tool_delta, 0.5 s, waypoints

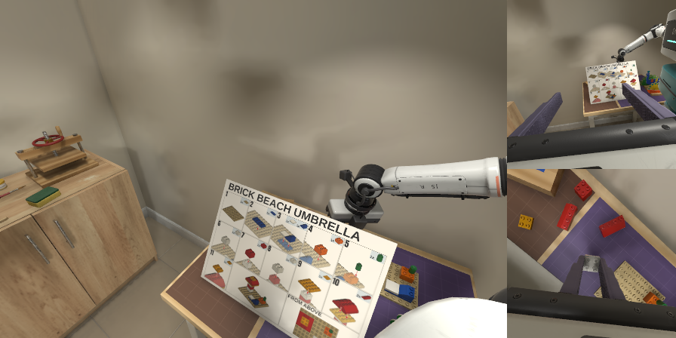R 264 546 470, -1 98 21, 100 1 1, 30. L -402 242 -7, 59 16 79, 80 -4 -59, 128. Base. Head -37 32. Camera 620, 0 53 85, 100 0 0

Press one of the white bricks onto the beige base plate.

R455579498487500557490 L500500500500500500500 B500500500
